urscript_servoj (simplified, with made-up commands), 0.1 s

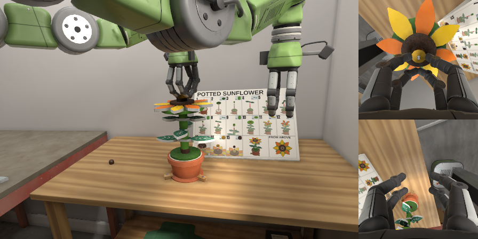R joints 20 -23 84 48 125 141 -74, 456 -337 278, 0 0 -100, -100 1 0, 49, tips 18 -33 147, 18 32 147, -18 32 146, -18 -32 147. L joints -29 10 63 37 55 -141 -120, 519 -46 301, 0 -1 -100, 92 -39 0, 22, tips 18 20 146, 18 -18 145, -18 -5 146, -18 5 146. Torso joints 823. Base. Camera -102 -366 402, 84 47 -26, 47 -88 -7
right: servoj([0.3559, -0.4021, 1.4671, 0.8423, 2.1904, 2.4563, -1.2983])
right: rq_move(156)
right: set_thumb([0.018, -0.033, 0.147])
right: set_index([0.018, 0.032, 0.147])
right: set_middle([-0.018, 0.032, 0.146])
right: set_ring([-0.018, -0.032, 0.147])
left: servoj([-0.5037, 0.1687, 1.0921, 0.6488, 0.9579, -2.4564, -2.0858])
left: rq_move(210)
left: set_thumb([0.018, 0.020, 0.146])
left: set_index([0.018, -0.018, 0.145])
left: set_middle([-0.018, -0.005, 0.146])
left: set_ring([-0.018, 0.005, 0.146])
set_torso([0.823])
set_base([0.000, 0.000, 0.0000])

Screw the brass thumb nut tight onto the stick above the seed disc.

right: servoj([0.3557, -0.4035, 1.4679, 0.8432, 2.1902, 2.4564, -1.2983])
right: set_index([0.018, 0.033, 0.147])
left: servoj([-0.5051, 0.1604, 1.0902, 0.6665, 0.9550, -2.4584, -2.1192])
left: rq_move(240)
left: set_thumb([0.018, -0.014, 0.127])
left: set_index([0.018, 0.027, 0.115])
left: set_middle([-0.018, 0.040, 0.108])
left: set_ring([-0.018, -0.040, 0.108])
set_base([0.000, 0.000, -0.0001])
